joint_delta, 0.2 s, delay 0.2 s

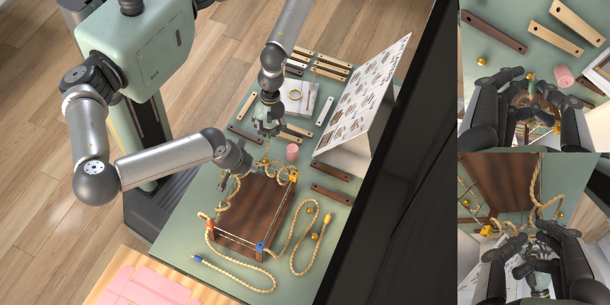R joints 110 41 -114 118 -51 19 -19, 446 -68 184, -10 41 -91, -98 -18 3, 13, tips 0 -19 145, 23 11 147, 0 11 147, -23 -21 97. L joints 105 36 -117 127 -60 -5 30, 420 114 106, 8 -13 -99, 85 52 0, 11, tips 0 14 144, 23 -24 146, 0 -15 149, -23 22 97. Torso joints 720. Base. Camera 905 -639 1442, -35 39 -85, 81 59 -6

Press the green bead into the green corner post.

R492528494529513468488501t500500500i500500500m500500500r500500501 L439732512640734342299489t500496498i500500500m500511496r500500501 B500500500
